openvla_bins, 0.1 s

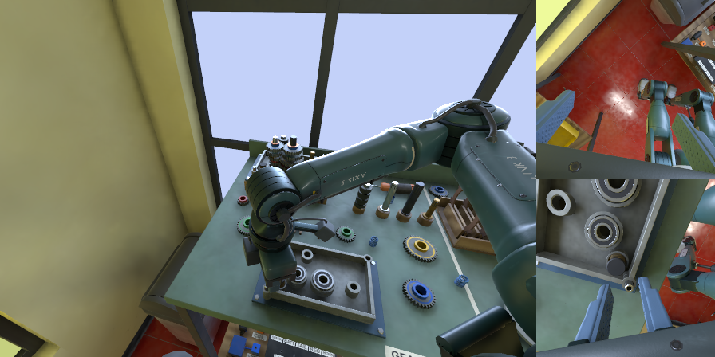R 5 187 435, 0 79 62, 27 59 -76, 30. L -445 134 179, 0 79 61, 94 -21 27, 110. Base. Head -20 38. Camera 486, 0 -79 -61

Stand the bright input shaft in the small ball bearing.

140 119 132 128 128 128 71 128 128 128 128 128 128 255 128 128 128 128 128
